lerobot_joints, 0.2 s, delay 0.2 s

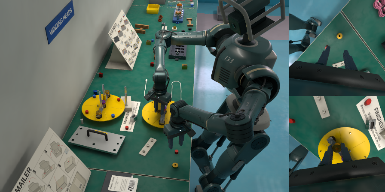R joints 87 18 -99 99 -94 80 -149, 411 -15 117, -1 0 -100, 77 -64 0, 25. L joints 105 57 -121 122 -93 70 -9, 375 236 126, 0 -1 -100, 95 31 0, 41. Torso joints 424. Base. Camera 627 1189 1135, -9 -79 -60, -99 12 0
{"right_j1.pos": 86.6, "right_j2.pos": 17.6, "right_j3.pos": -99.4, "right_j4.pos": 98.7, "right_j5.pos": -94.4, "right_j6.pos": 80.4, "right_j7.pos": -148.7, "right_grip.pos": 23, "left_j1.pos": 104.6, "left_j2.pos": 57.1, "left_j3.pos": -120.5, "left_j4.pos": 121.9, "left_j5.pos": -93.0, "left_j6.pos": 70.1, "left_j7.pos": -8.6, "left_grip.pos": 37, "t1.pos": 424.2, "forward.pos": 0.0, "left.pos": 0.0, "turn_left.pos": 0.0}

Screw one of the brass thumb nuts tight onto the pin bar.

{"right_j1.pos": 87.0, "right_j2.pos": 13.2, "right_j3.pos": -99.9, "right_j4.pos": 97.0, "right_j5.pos": -93.8, "right_j6.pos": 80.0, "right_j7.pos": -150.0, "right_grip.pos": 1, "left_j1.pos": 97.6, "left_j2.pos": 58.4, "left_j3.pos": -123.9, "left_j4.pos": 117.9, "left_j5.pos": -100.0, "left_j6.pos": 63.9, "left_j7.pos": 1.7, "left_grip.pos": 37, "t1.pos": 423.0, "forward.pos": 0.0, "left.pos": 0.2, "turn_left.pos": 0.0}
